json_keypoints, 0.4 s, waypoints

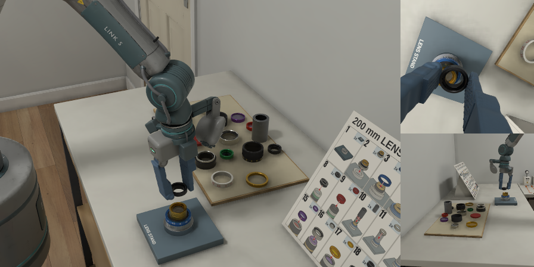R 465 -270 113, 11 3 -99, 98 17 11, 36. Base. Camera 172 -1038 757, 33 78 -53, 92 -40 0
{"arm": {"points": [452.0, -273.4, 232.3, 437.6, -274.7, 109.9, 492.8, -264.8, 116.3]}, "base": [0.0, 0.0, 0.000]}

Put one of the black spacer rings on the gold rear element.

{"arm": {"points": [443.3, -291.4, 220.4, 435.1, -293.0, 98.7, 477.7, -285.3, 103.6]}, "base": [0.6, -0.3, -0.001]}
